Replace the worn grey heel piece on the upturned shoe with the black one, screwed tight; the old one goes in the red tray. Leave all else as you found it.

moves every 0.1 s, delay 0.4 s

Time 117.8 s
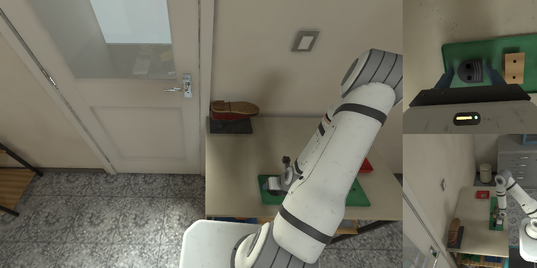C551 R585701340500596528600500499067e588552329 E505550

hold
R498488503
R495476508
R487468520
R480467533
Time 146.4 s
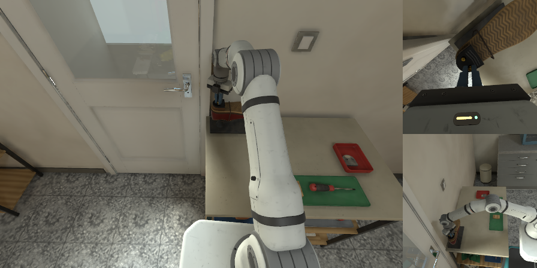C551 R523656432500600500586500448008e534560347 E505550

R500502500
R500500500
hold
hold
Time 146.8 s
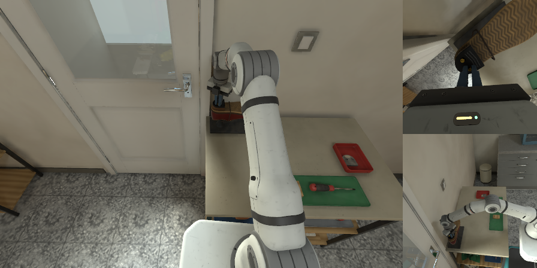C551 R523658432500600500586500448008e534561348 E505550

hold
hold
hold
R500500500500500500509
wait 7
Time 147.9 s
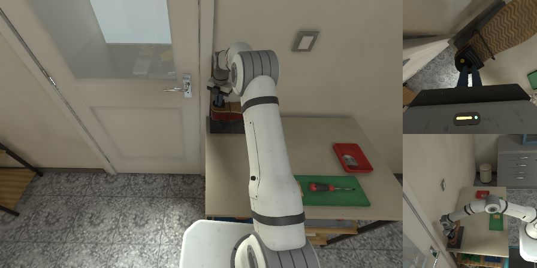C551 R523658432500600500586500448008e534561348 E505550

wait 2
R504488496500497499500
R511478490499493498518
R524475477499486495500
R536481466498479492528
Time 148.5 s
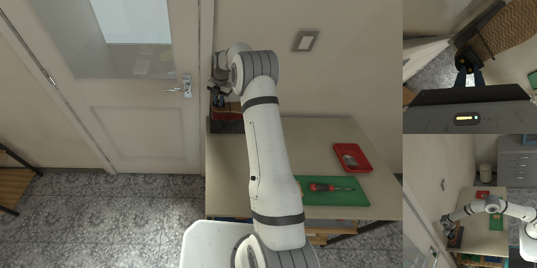C551 R523658432500600500586500448017e534561348 E505550

R543489459497475491500
R546495457495473491523
R547501457493473491500
R547504457492474490500
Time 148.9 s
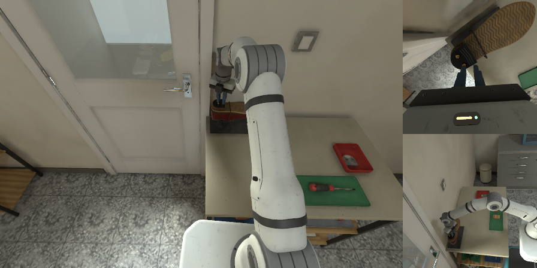C551 R530650425505600500592495461022e537550341 E505550

R546507457492474490500
R546508457492474490500
R546509458491474490500
R546510458491474490500
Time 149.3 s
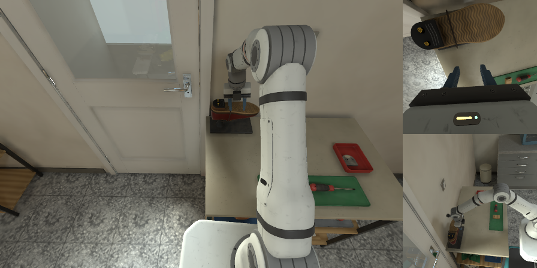C551 R549649408518598497598482498049e542540331 E505550

R546511458491474491500
R546511458491474491500
R546511459490475490500
R545512459489476490500
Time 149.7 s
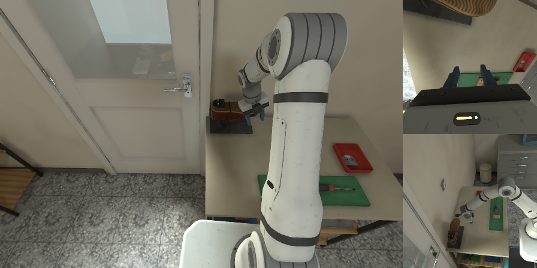C551 R568652391533594496589470536049e547534325 E505550

R544512459488477490500
R545512458486477490500
R545511458485477490500
R545511458484478490500
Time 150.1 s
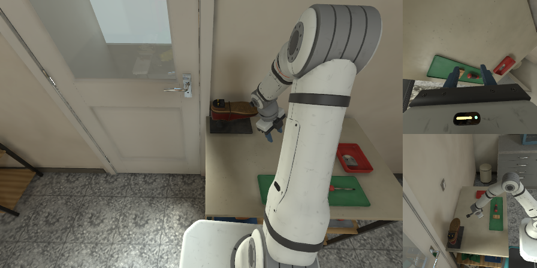C551 R587657375546589498565467568049e553531320 E505550

R544511459484479490500
R543511460484480491500
R537510465485483492500
R530508472488487493500
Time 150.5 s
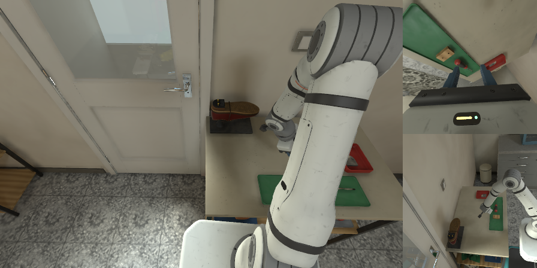C551 R605662358558581499535476591049e561531319 E505550

R520506482492491495500
R512503490495495497500
R505501495
hold
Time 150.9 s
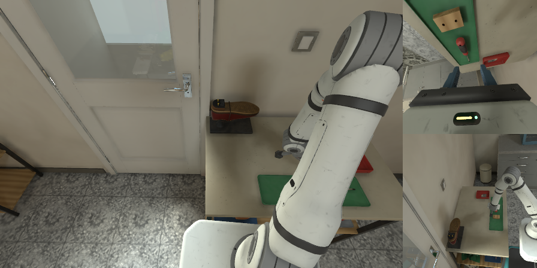C551 R622666343568573499508494600049e572535320 E505550

hold
hold
R502510501
R504521501
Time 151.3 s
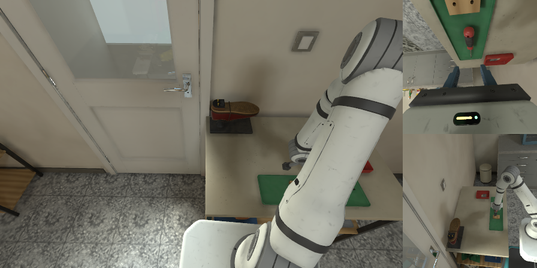C551 R626668339571571499501500600049e575536320 E505550

R506534502
R507540502
R508543501
R508541501
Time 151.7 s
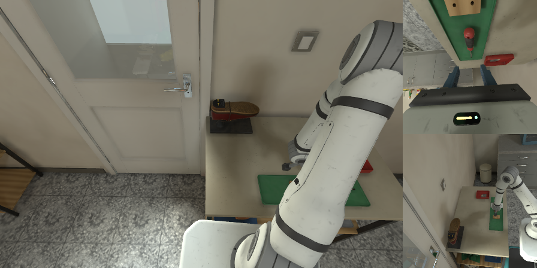C551 R627672339571571499501500600049e577539323 E505550

R508534501
R507526501
R508520500
R508516499
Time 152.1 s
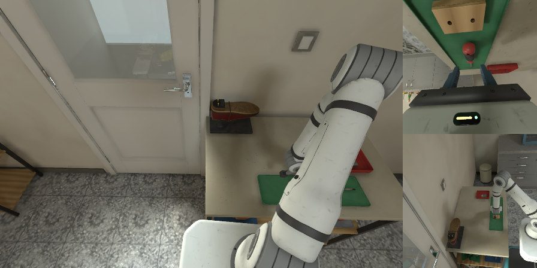C551 R630689340571571499502500600049e585555333 E505550

R505509500
hold
hold
R500500500500500500460
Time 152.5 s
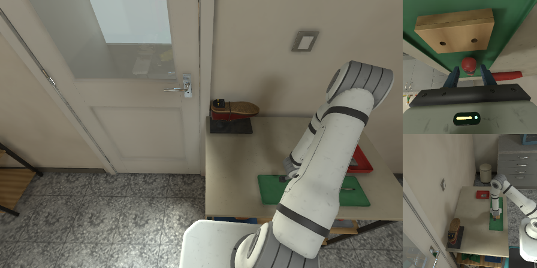C551 R633698340571571499502500600049e590564337 E505550

R500500500500500500460
R500500500500500500460
R500499500500500500460
R500500500500500500464
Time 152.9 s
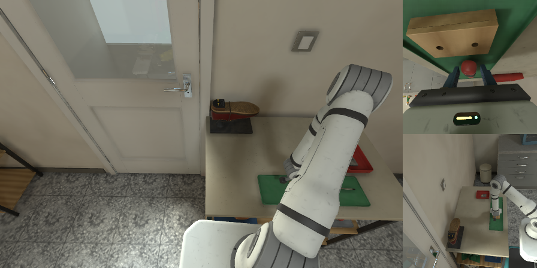C551 R634699340571571499501500600049e590565337 E505550

hold
hold
hold
hold
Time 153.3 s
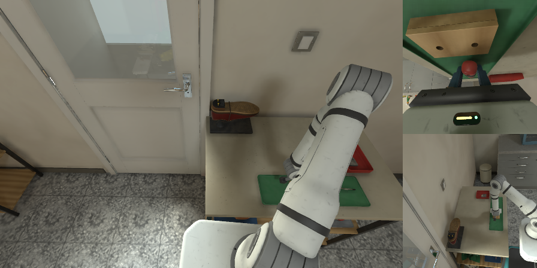C551 R634699340571571499501500600032e590565337 E505550

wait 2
R498490499500500505500
R496479499500500510500
R495467499501501516500
R495463498500501519500
R496466499500500519500
R497473499500500517500
